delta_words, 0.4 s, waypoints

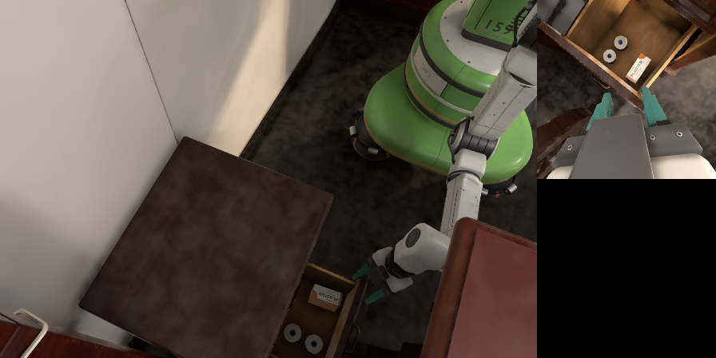R 246 1032 209, -40 90 -20, -41 2 91, 52. Camera 1251, 1 90 44, 100 -1 0

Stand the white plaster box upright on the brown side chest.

R left 56 down 19 away 10 tipnear 1 cw 22 tipright 15
